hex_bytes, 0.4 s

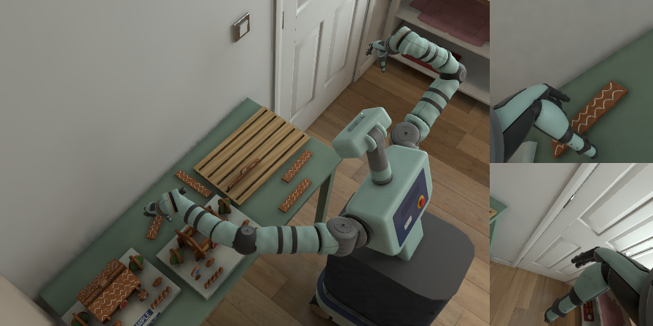R 436 1352 1344, 0 100 0, -41 0 91, 81, tips 13 -10 103, 18 89 104, 3 90 105. L -383 1620 850, 0 100 0, 96 0 -27, 58, tips 12 9 104, 13 -88 104, 5 -36 66. Base. Camera 1647, -3 83 55, 100 4 0

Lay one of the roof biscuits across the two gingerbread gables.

8008008008008008000008008008008008008008008008008008008008008008008108007297927FF8A27C47FE7F07EA800800800
